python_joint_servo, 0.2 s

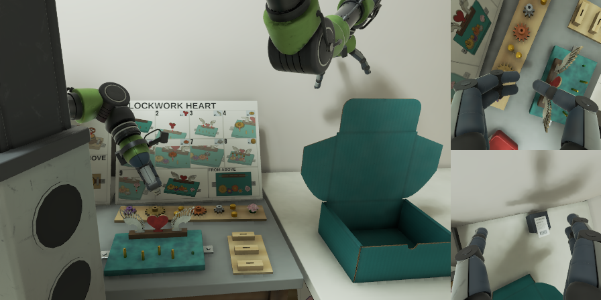R joints 22 37 78 32 -105 51, 730 -423 348, 56 -20 -81, 21 -91 37, 126, tips 0 -75 146, 12 74 147, -12 74 147. L joints -27 -18 106 46 -89 55, 304 -12 96, 22 -32 -92, -79 -61 3, 19, tips 0 19 130, 12 -17 131, -12 -18 131. Torso joints 779. Base. Camera -356 -356 463, 91 24 -33, 27 -96 3
right.servo_j([0.390, 0.643, 1.369, 0.557, -1.839, 0.882])
right.gripper.move(0.126)
right.move_thumb(0.000, -0.075, 0.146)
right.move_index(0.012, 0.074, 0.147)
right.move_middle(-0.012, 0.074, 0.147)
left.servo_j([-0.474, -0.320, 1.847, 0.809, -1.552, 0.967])
left.gripper.move(0.019)
left.move_thumb(0.000, 0.019, 0.130)
left.move_index(0.012, -0.017, 0.131)
left.move_middle(-0.012, -0.018, 0.131)
torso.move(0.779)
base.move(0.000, 0.000, 0.000)

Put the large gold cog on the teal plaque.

left.servo_j([-0.469, -0.255, 1.805, 0.765, -1.612, 1.092])
left.gripper.move(0.014)
left.move_thumb(0.000, 0.015, 0.129)
left.move_index(0.012, -0.016, 0.130)
left.move_middle(-0.012, -0.015, 0.130)
